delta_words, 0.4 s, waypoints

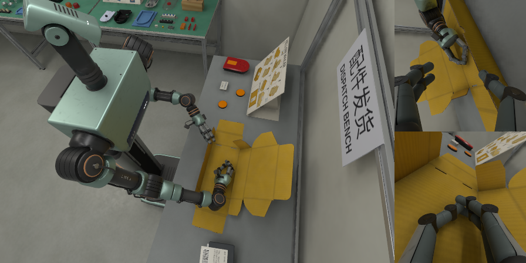R 70 1056 362, 28 35 89, 85 -52 -7, 0, tips 0 -1 143, 12 0 146, -12 4 147. L -23 954 462, 43 53 -73, -27 85 46, 79, tips 0 42 146, 12 -54 146, -12 -54 146. Base. Camera 1076, -8 88 47, 100 9 0

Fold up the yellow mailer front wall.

R left 5 down 13 away 1 tipleft 1t500515491i500485492m500481491 L right 51 down 25 near 18 tipaway 7 tipleft 4 open 12t500512499i500500500m500501500
